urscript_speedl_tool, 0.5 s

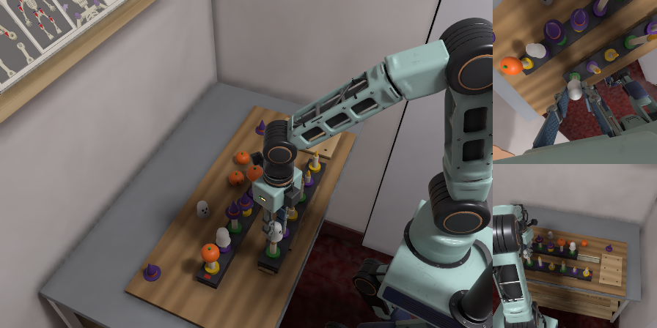R 56 867 604, 0 100 0, 68 0 73, 30. Base. Camera 1035, -1 73 68, 100 1 0

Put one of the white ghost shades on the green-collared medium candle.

speedl(in_tool([0.006, 0.001, 0.055, 0.00, 0.00, 0.02]), a=5)
rq_move(216)
set_base([0.000, 0.000, 0.000])
